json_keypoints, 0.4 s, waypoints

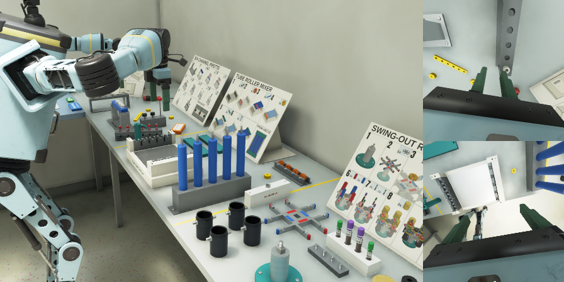R 395 -366 1093, 0 0 -100, 0 -100 0, 110. L 501 509 936, -1 0 -100, 25 97 -1, 30. Base. Camera -63 -1651 1508, 42 82 -38, 89 -45 0
{"right": {"points": [395.6, -365.7, 1213.0, 395.4, -300.6, 1093.1, 395.3, -430.6, 1092.9]}, "left": {"points": [501.8, 510.0, 1056.3, 507.3, 533.6, 936.1, 494.9, 485.3, 936.4]}, "base": [0.0, 0.0, 0.000]}

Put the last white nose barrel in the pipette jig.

{"right": {"points": [395.9, -365.8, 1212.8, 395.6, -300.7, 1092.9, 395.6, -430.7, 1092.7]}, "left": {"points": [515.8, 544.2, 1036.0, 515.7, 569.3, 916.0, 513.9, 519.5, 915.9]}, "base": [0.1, -0.1, 0.000]}
